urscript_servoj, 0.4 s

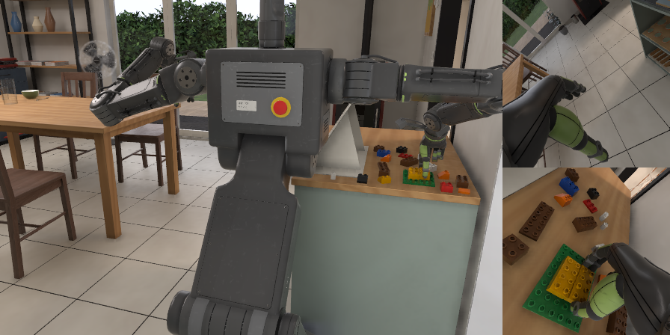R joints 78 92 -103 119 48 -39 48, 395 -414 842, 0 -2 -100, 100 -2 0, 58, tips 15 10 124, 24 83 125, 6 83 125, -10 43 56, -22 42 51. L joints -3 69 34 118 72 -90 16, 387 445 1028, 0 0 -100, -100 0 0, 96, tips 15 12 123, 21 -106 124, 4 -106 125, -13 -107 122, -28 -104 102. Torso joints 398. Base. Camera -982 -286 1265, 90 31 -31, 32 -95 0
servoj([1.3540, 1.6137, -1.7904, 2.0761, 0.8362, -0.6833, 0.8368]) # right
rq_move(102) # right
set_thumb([0.015, 0.010, 0.124]) # right
set_index([0.024, 0.083, 0.125]) # right
set_middle([0.006, 0.083, 0.125]) # right
set_ring([-0.010, 0.043, 0.056]) # right
set_little([-0.022, 0.042, 0.051]) # right
servoj([-0.0568, 1.2104, 0.5907, 2.0638, 1.2643, -1.5763, 0.2738]) # left
rq_move(0) # left
set_thumb([0.015, 0.012, 0.123]) # left
set_index([0.021, -0.106, 0.124]) # left
set_middle([0.004, -0.106, 0.125]) # left
set_ring([-0.013, -0.107, 0.122]) # left
set_little([-0.028, -0.104, 0.102]) # left
set_torso([0.398])
set_base([0.000, 0.000, 0.0000])

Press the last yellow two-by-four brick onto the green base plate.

servoj([1.3280, 1.5964, -1.8128, 2.0602, 0.7859, -0.6546, 0.8800]) # right
rq_move(143) # right
set_thumb([0.018, 0.056, 0.110]) # right
set_index([0.022, 0.059, 0.121]) # right
set_middle([0.006, 0.060, 0.119]) # right
set_ring([-0.011, 0.042, 0.056]) # right
set_little([-0.021, 0.041, 0.051]) # right
servoj([-0.0547, 1.2142, 0.5860, 2.0631, 1.2653, -1.5741, 0.2767]) # left
set_base([0.000, 0.000, 0.0001])
